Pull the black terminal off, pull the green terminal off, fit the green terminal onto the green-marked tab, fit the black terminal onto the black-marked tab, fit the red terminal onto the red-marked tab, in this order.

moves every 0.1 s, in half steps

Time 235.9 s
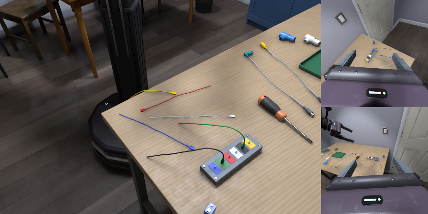C546 R433542404579527445444496417110e324571458 L520549393492559420410530531110e562550495

R498498504500500500460 L498498504500500500460
R500504500500498500460 L500502500500498500460
R500514496500496502460 L500510494502496502460e500486504
R503532488502492504500 L503524482506492504500e500476506
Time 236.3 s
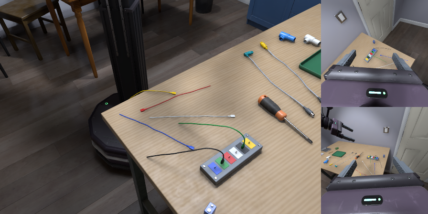C546 R433545403580529447446496416109e324572459 L520551392494560420409529529103e562549495

R506550478503488508500 L506536470508488507500e502460502
R510568469503482510460 L509552459509482509460e501446490
R513584463503478512460 L512566449511476511460e506448468
R513592459505476514460 L512572445513474513463
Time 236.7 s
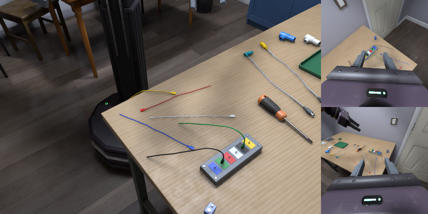C546 R436562395584537460459494409052e327576459 L523564381501567426403520517046e563539492

R513594459505474512464 L514574443513472513500
R511592461505474512500 L517576441513472513500
R511592461505474512500 L514576443511470513500
R511592461505476512500 L512574445511470511500
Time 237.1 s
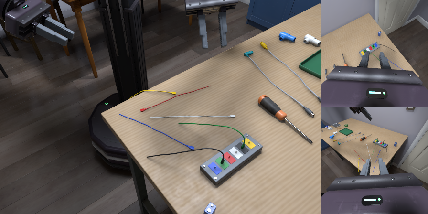C546 R439583385586547480479495402024e333577453 L526581368509574434400509497030e564537475

R511592461503476512500 L512574443511470509500
R511592461503474512500 L514574443509470509500
R511590461505474510500 L514574443509468509500
R509582465505476508500 L514572443509468509500
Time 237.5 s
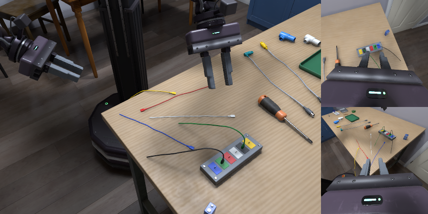C546 R442603376584554499500498400024e344573442 L530598354518581444404503474030e562543456

R506570470503480508500 L514574443508468507500
R504550478502486506500 L514572445508468507500
R501530488500492504500e538472473 L512570445508470507500e462532423
R498516494500496504500e523478484 L510562451506472504500
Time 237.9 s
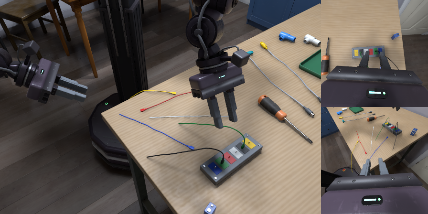C546 R443614371582557508510500400024e354567435 L534615341525585454412500452030e555551439

L507548458502476502500
L504536472502482502500
L503520482502488502500
L503508492
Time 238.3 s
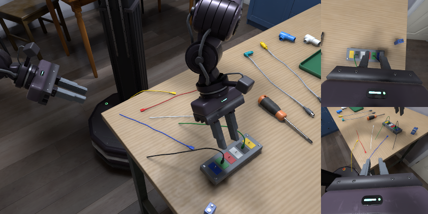C546 R443614371581558508510500401024e355566434 L535623335529587460419500441030e548556430

hold
hold
hold
hold
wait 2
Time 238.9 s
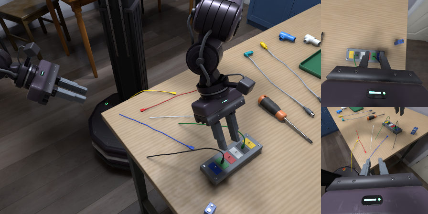C546 R443614371581558508510500401024e355566434 L535623335529587459419500442030e548556430

R498496506 L496496504
R497496508 L496494504
hold
hold
hold
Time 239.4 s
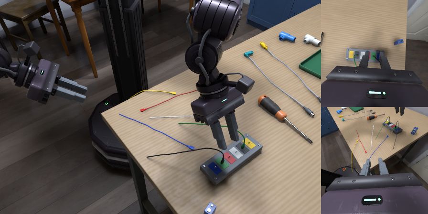C546 R443614371581558508510500401024e355566434 L535622335529587459419500442030e548556430

L500506502500500500491
L498516504
L498530504
L498542504
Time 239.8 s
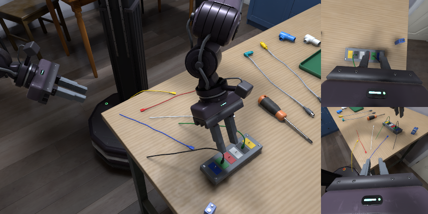C546 R443614371581558508510500401024e355566434 L535627335529587460419500442023e548557430

L498548502500498500500
L500550504
L500538504
L500526504
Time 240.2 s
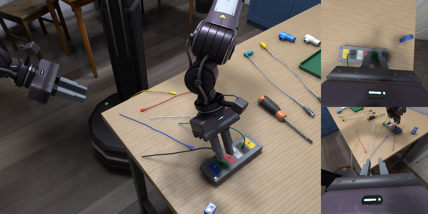C546 R443614371581558508510500401024e355566434 L535637335530587460419500441021e546560429

L498516502
L498510504
L498504504
hold
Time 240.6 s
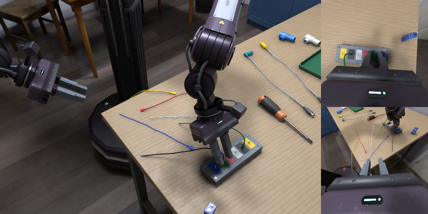C546 R443614371581558508510500401024e355566434 L535640335529587460419500441021e546561429

hold
L498496502498500500479
hold
hold
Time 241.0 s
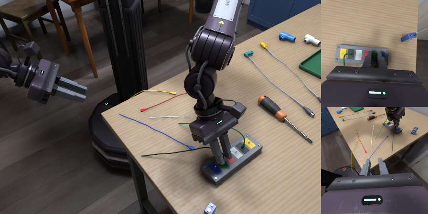C546 R443614371581558508510500401024e355566434 L534640335529587459419500441010e546561430

hold
hold
hold
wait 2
L498490504494500506500
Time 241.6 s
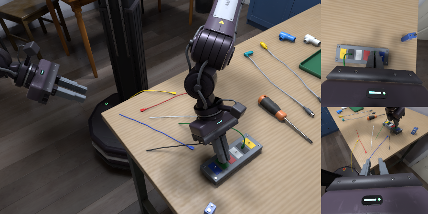C546 R443614371581558508510500401024e355566434 L535640335529587459419500441004e546561430

L498484504491500509500
L496480504502498494500
L492478501512498479500
L494478502498500496500
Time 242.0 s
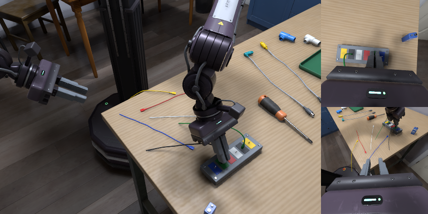C546 R444614371581558508510500400024e354566434 L534640335533586462420505441004e545561428

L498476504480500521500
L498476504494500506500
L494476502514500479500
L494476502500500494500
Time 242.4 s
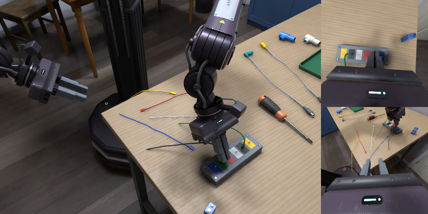C546 R444614371581558508510500400024e354567435 L534639335532586462420504441004e545561428

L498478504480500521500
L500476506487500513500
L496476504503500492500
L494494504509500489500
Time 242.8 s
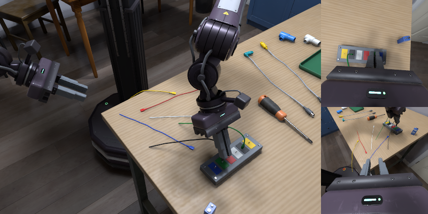C546 R443613372581558508510500401024e354566434 L534635335527585456420495441005e548559432

hold
L502504500502500498500
hold
hold
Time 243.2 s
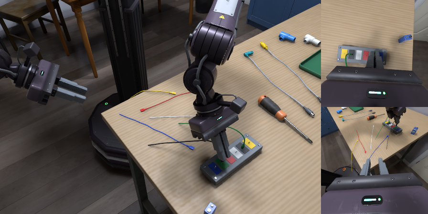C546 R443614371581558508510500401024e355566434 L534637335529586458419499441004e547560430

hold
L498488504
L498476504502500500500
L491458507504496504500
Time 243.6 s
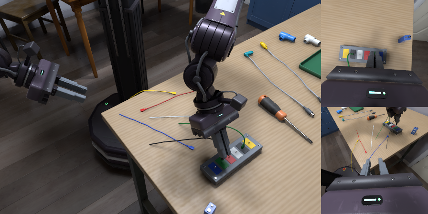C546 R443614371581558508510500401024e355566434 L534634335529586458419499441004e547560430

L479450514503492510500
L454460527504486522500
L431478539505478535500
L420488544505474537500e496498496
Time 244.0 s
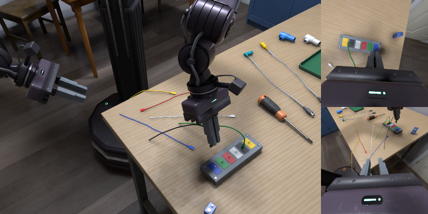C546 R443614371581558508510500401024e355566434 L525626340519591464427488432004e548558430

L418490546507474537500e498498498
L418488544509474539500e498500498
L418488544511472539500e498494496
L420486544513472535500e500484496
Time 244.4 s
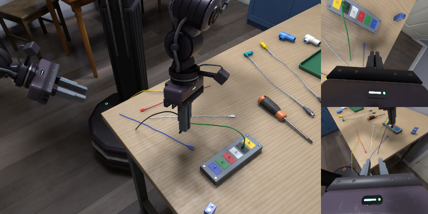C546 R443614371581558508510500401024e355566434 L507624350499596471449475418004e548557431

L420486544513472535500e498486494
L418486546515472535500e498500498
L418486546518472533500
L418486546520474532500
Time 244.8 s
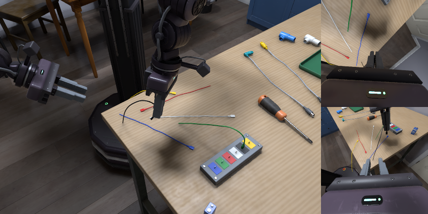C546 R443614371581558508510500401024e355566434 L490621359479596480475475406004e549555431

L420484544522474532500
L420484544522474532500e496502496
R500498504 L422484544524474530500e498494496
R506500504 L435484539522478526500e496502496
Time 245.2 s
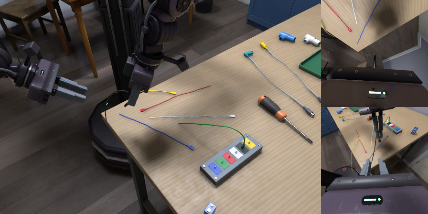C546 R443614371581558508510500401024e355566434 L472618369460591490499489401004e549556431

R514502505 L445486532518482521500
R528508506 L462492523513488515500
R538514507 L477494514507494509500
R543514509 L489496507
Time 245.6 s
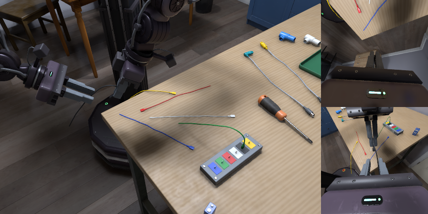C546 R449616372581558508510500401024e358567433 L464616373451587495510500400004e548557431

R543514509 L496498504
R535510509
R526508506
R518504505
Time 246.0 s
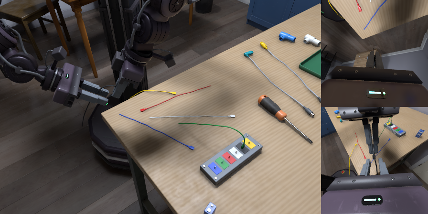C546 R458619373581558508510500401024e363569432 L463616374450587495510500400004e548557431

R512502505500500500476
R506500504
hold
hold
